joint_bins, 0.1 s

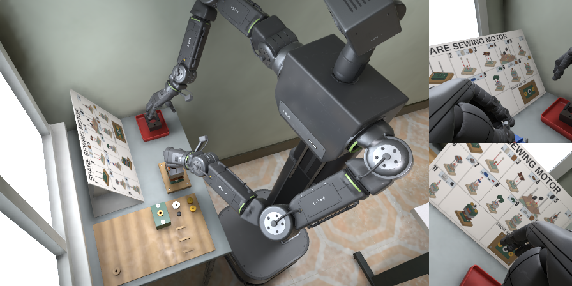R joints -12 96 -44 113 -6 -26 109, 348 -460 191, 0 0 -100, 98 -18 0, 81, tips 13 -10 103, 18 89 104, 3 89 106, -11 90 102, -24 88 86. L joints 47 -2 -90 76 24 -29 77, 394 -271 210, -25 -57 -78, -86 51 -10, 1, tips 12 -31 105, 21 -45 106, 5 -45 106, -9 -36 47, -18 -35 43. Torso joints 940. Base. Camera 661 303 1220, -34 -44 -83, -85 52 8

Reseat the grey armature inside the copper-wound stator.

128 128 128 128 128 128 128 255 128 128 128 128 128 128 128 128 128 128 128 128 128 128 128 127 127 128 126 128 130 128 0 128 128 128 128 128 128 128 128 128 128 128 128 128 128 128 128 128 128 128
